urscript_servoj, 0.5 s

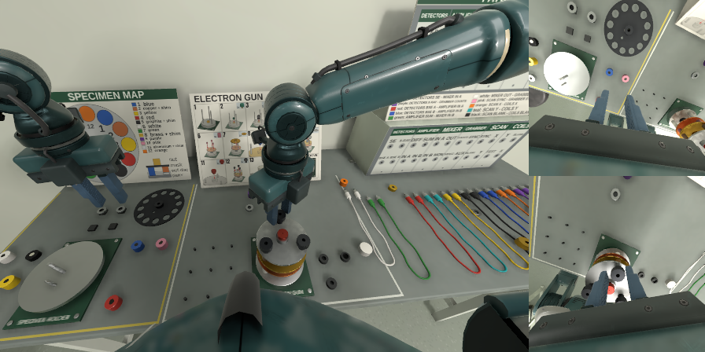R joints 123 24 -112 120 113 -70 48, 337 -57 155, 0 0 -100, 61 -79 0, 31. L joints 100 65 -83 120 -78 102 -115, 374 271 190, 0 0 -100, 16 -99 0, 29. Torso joints 382. Base. Camera 112 -7 465, 73 -6 -68, -9 -100 0
servoj([2.1472, 0.4247, -1.9572, 2.0994, 1.9762, -1.2182, 0.8463]) # right
rq_move(184) # right
servoj([1.7368, 1.1410, -1.4433, 2.0925, -1.3651, 1.7765, -2.0062]) # left
rq_move(187) # left
set_torso([0.382])
set_base([0.000, 0.000, 0.0000])

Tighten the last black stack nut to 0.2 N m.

servoj([2.0330, 0.4547, -1.8407, 2.0942, 1.9035, -1.3258, -0.1605]) # right
